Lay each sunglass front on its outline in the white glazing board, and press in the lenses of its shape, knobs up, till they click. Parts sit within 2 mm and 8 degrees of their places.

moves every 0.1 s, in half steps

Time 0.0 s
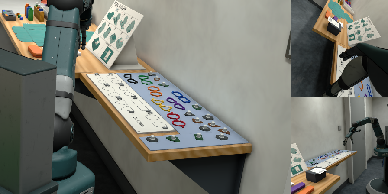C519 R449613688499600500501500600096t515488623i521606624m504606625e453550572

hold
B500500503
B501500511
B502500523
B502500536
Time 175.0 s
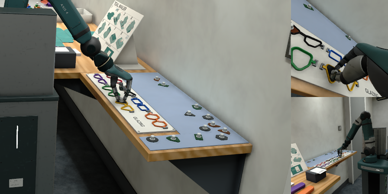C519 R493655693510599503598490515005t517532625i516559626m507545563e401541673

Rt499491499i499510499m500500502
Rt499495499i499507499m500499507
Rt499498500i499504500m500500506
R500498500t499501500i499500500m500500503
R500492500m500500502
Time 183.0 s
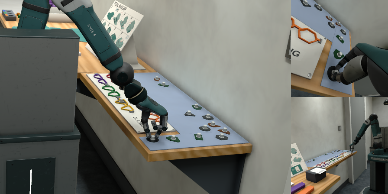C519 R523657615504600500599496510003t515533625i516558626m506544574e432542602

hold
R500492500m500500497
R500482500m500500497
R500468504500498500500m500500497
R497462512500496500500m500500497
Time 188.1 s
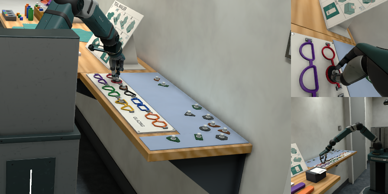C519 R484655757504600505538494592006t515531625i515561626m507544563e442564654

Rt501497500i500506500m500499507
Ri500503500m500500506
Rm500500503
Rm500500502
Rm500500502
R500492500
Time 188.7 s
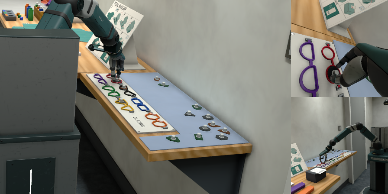C519 R484655757504600505538494592012t515528624i515566626m507543570e442564654

R502484501m500500502
R503480507m500500502
R508482514m499500502
R512490519m499500502
R514496520
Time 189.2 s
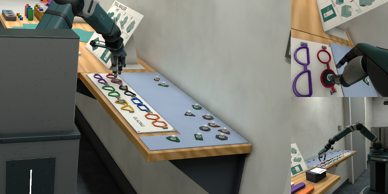C519 R485651759505600505538494592012t515528624i515566626m506543573e443565655

R508502514
R503504507m500500501
R499504502
R500506500
R497504501
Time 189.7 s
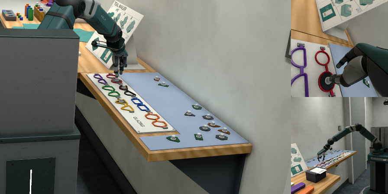C519 R487652761505600505538494592012t515528624i515566626m506543574e443567657

R497502501
R498500499
R500500496
R504500498
R504502500
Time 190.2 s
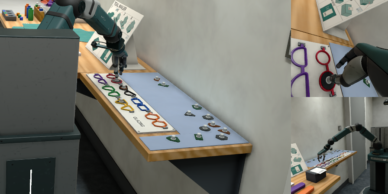C519 R487653761505600505538494592012t515528624i515566626m506543574e443567656

R502502504
R500502504
R496502502t499500500
R496502500
hold
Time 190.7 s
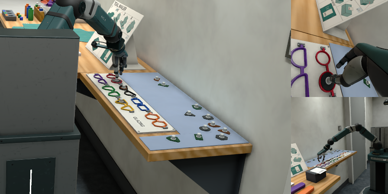C519 R486653761505600505538494592011t515528624i515566626m506543574e443567657

R501504498t500499500
R501508498
R501512498
R503520499
R503526499t500498500
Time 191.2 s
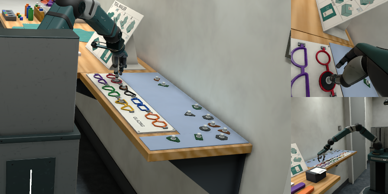C519 R486653761505600505538494592011t515529624i515566626m506543574e444567657

R502528501t500497501
R500530500
hold
Rt500496502
hold
Rt501494502
hold
R502522501t501493502
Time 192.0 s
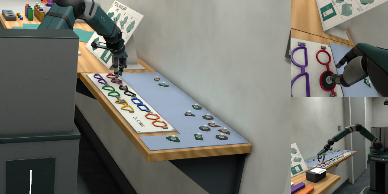C519 R486653761504600505538494592010t515530624i515566626m506543574e444567657

R500514500
R500502500t501493502
R499492497
R503484490t501494501
R511480478501502498500t500500499
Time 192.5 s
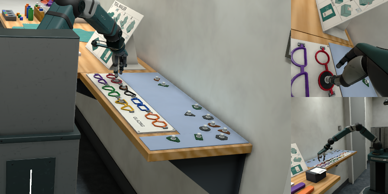C519 R487651760505600504538494592017t516523626i515566626m506543574e443566656

R523488458500506500500t500503499
R532496438500510500500t500504499
R542498418500514500500
R549498406500516500500
R552500401499518502500
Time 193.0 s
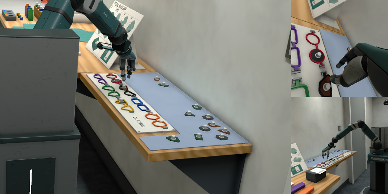C519 R497650740505600504548494587013t516527625i515566626m506543574e444558645

R553502399499518502500
R553500399499518502500
R556500398500520500500
R554500397499520502500
R553500399497520501500
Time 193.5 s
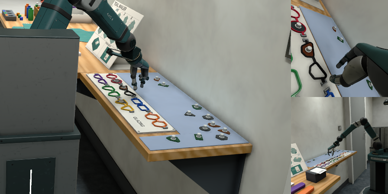C519 R510650714505600504563494577013t516527625i515566626m506543574e444551632

R553500399497520501500
R556500398500522500500
R556500398500524500500
R554500397499524502500
R554500397497522501500
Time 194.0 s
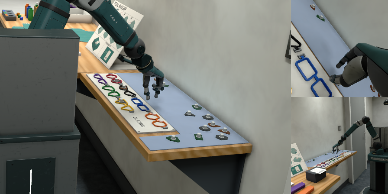C519 R523650688504600503578495562013t516527625i515566626m506543574e444548622

R555500396498522499500
R555500396500524500500
R554500397500526500500
R553500396499524502500
R554500395499524502500
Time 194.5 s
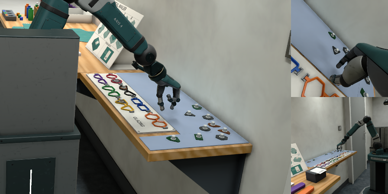C519 R537650661504600501590496544013t516527625i515566626m506543574e446547615

R554500395500524500500
R554500395500524500500
R554500395500524500500
R553500396500524500500
R549500406500520500500
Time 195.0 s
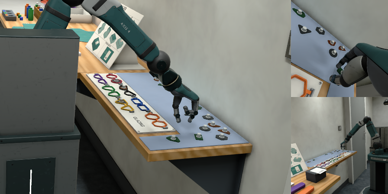C519 R549650638504600501597496524013t516527625i515566626m506543574e450547609

R542500418498518499500
R530500439498512499500
R517500459500508500500
R510498480
hold
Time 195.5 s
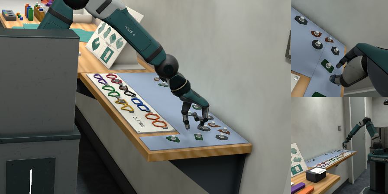C519 R556650624504600501599496514013t516527625i515566626m506543574e454549606

R499500497
hold
hold
hold
R504500505
R509500508500498500500
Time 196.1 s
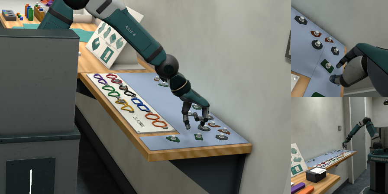C519 R557650625504600501599496514013t516527625i515566626m506543574e454549606

R517504515
R523506521500496500500
R524510522
R519516518500498500500
R512520512500498500500
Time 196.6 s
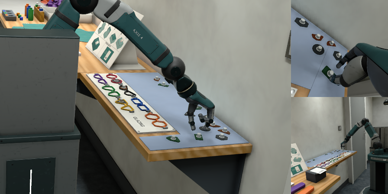C519 R562653629504600501598496517013t516527625i515566626m506543574e459552608

R506522506
R502520504
R500518500
R500512500
R500506500
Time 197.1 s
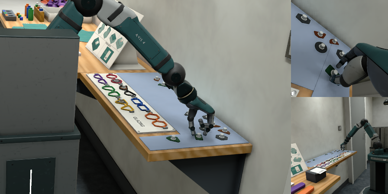C519 R562657630504600500598496517013t516527625i515566626m506543574e462553608

hold
R500502500
Rt499505500i500493500
hold
Rt500505500i501493500
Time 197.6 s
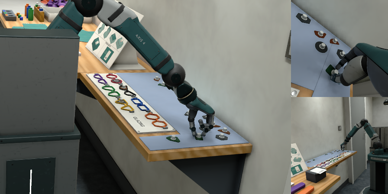C519 R562657630504600500598496517006t515531625i515561626m506543574e463554608

Rt500505500i501492500
Rt500505500i501493500
Rt500502500i500496499
Rt500505498i501493497m500500499
Rt501508497i502492496m500500497
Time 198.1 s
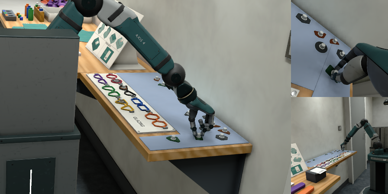C519 R562657630504600500598496517003t515532625i516557626m506543574e463554608

R500496500t501509497i501492497
R500486500t501511497i501491497m500500497
R496474502t501510498m500500497
R492464505m500500497
R482466515500496500500
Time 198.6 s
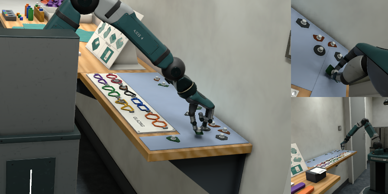C519 R561652630504600501598496518002t515533625i516557626m506544569e460552608

R467478527500492500500m500500497
R448490544500490500500
R431496557500486500500
R419498566500482500500m500500497
R416498571500480500500
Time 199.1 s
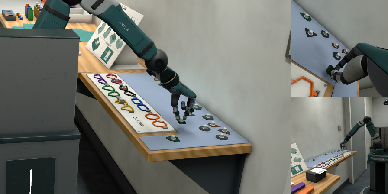C519 R545649643505600501595495530002t515533625i516557626m506544566e449547610

R415500573502480501500
R415500573502480501500m500501498
R417500569501480503500
R425500563499480502500
R441500551500484500500
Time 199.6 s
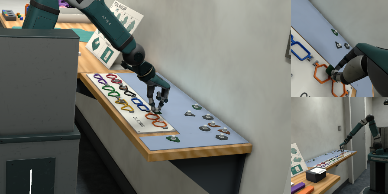C519 R524649660504600501588496547003t515533625i516557626m506545563e438544610

R462498536502490501500
R478500522502494501500
hold
R497500505
hold
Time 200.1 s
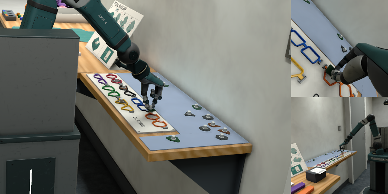C519 R520649664504600502586495550003t515533625i516557626m506545563e435543610

hold
B504500500
B516500500
B532500500
B545500500
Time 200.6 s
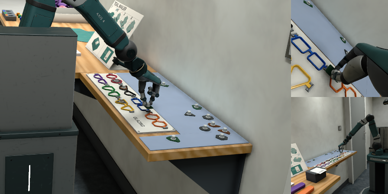C519 R517649672504600502587495550003t515533625i516557626m506545563e433543617

B551500500
B549500500
B541500500
B526500500
B510500500
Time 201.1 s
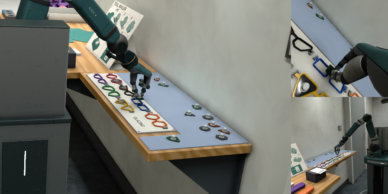C519 R510649692504600502587495550003t515533625i516557626m506545563e425543638

hold
hold
hold
hold
hold
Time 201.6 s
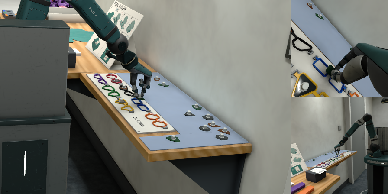C519 R510649691504600502587495550003t515533625i516557626m506545563e425543638

R504500493500502500500
R508500486
R513504475499504497500
R518512466498504496500
R516520470498504496500
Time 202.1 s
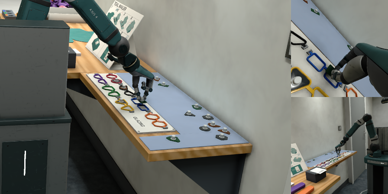C519 R513651685506600501588494547003t515533625i516557626m506545563e426543637

R512524479
R506522490
R502518497500502500500
R501510498
R501506498t501507498i501493498
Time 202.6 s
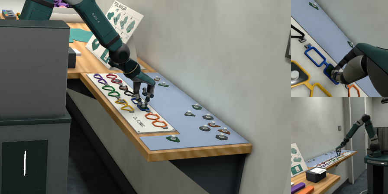C519 R514655684507600501589494546003t515533625i516557626m506545563e429544638

Rt500502499i500498499
Rt500499500i500501500
Rt500497500i500503500
Rt500495500i499505500
Rt500492499i499509499m500498503
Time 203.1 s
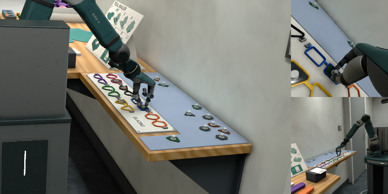C519 R514656684507600501589494546008t515529625i515561626m506545563e429544639

Rt500496500i499507500m500499504
Rt501499500i500504500m500499508
hold
R500494500
R500486500t500501500m500500502
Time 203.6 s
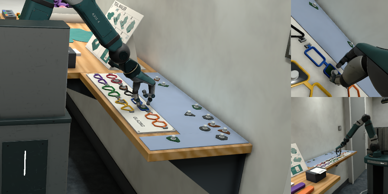C519 R514655684506600501589494546013t515527625i515567626m506543571e429544638

R503480502m500500502
R511480504m500500502
R518486509m500500502
R523496509
R518502506
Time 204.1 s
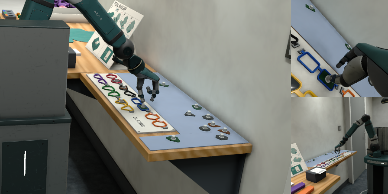C519 R518652685506600501589494546012t515528625i515567626m506543574e429544638

R508504502
R502508501
R500514500
R500518500
R500524500
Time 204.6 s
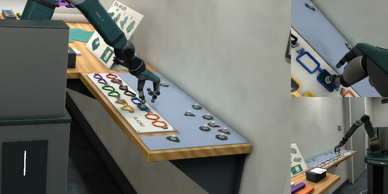C519 R519653685507600501589494546012t515528624i515567626m506543574e431545639

R502526501
R502528501
hold
hold
R501522498
R501516498
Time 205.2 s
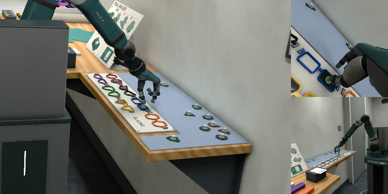C519 R519653685506600500589495546012t515528624i515567626m506543574e432545640

R501506498
R500496500
R497488498
R492480493501502498500
R481486484502504501500
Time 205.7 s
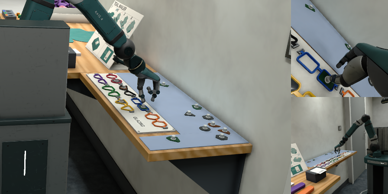C519 R518651685506600501589494546012t515528625i515567626m506543574e429544638

R469496477502506504500
R471502478501506503500
R480502483501504503500
R489502491
hold
